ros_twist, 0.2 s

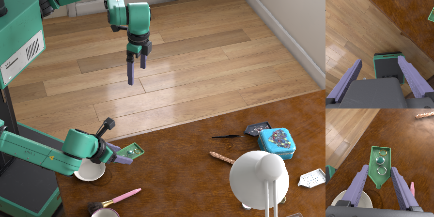R 585 -153 68, 27 60 -75, 91 -40 0, 49. L 512 88 185, 0 0 -100, 0 -100 0, 80. Camera 1002 -936 1198, -25 65 -72, 91 41 6

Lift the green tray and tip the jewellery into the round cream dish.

right_twist: {linear: {x: -0.139, y: -0.181, z: 0.013}, angular: {x: -0.24, y: 0.10, z: 0.34}}
right_gripper: {position: 0.047}
left_twist: {linear: {x: 0.000, y: 0.000, z: 0.000}, angular: {x: 0.00, y: 0.00, z: 0.00}}
left_gripper: {position: 0.080}
